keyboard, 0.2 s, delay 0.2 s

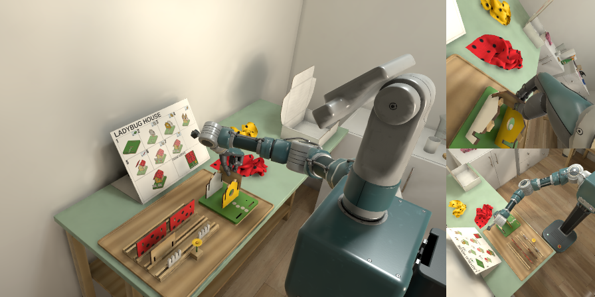R 82 779 1048, 14 98 -15, 66 2 75, 0, tips 14 35 124, 23 49 125, 6 50 123, -10 43 56, -22 42 51. Base. Camera 903, 4 54 84, 100 -7 0

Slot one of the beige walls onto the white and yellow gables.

> a1 f8 w1
